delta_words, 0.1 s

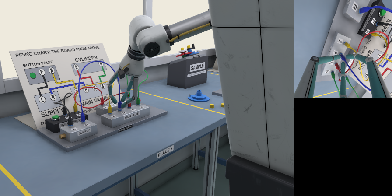R -94 300 941, -29 88 37, -55 -47 69, 21, tips 0 -16 200, 15 9 200, -14 9 199. Base. Camera 1187, 0 29 96, 100 -1 0

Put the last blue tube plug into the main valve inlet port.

R left 2 up 3 near 1 tipnear 4 tipright 3 open 1t500500500i501501500m500500500 B500500500
